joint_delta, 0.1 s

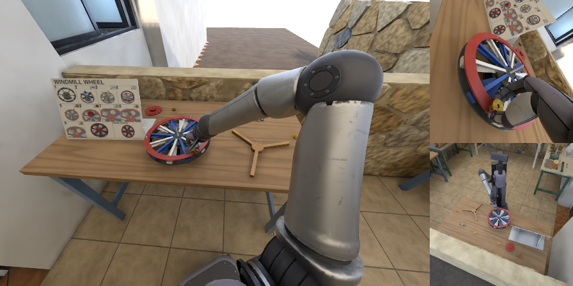R joints 150 22 13 113 -72 -13 45, 523 -131 91, -1 1 -100, 97 25 -1, 17, tips 11 23 104, 19 51 105, 5 54 105, -8 37 47. Torso joints 685. Base. Head -26 46. Camera 123 -38 539, 63 -30 -72, -43 -90 0

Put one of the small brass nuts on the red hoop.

R536250412516556527843485t504517495i499492497m500490496r500500500 B500500500 E500500
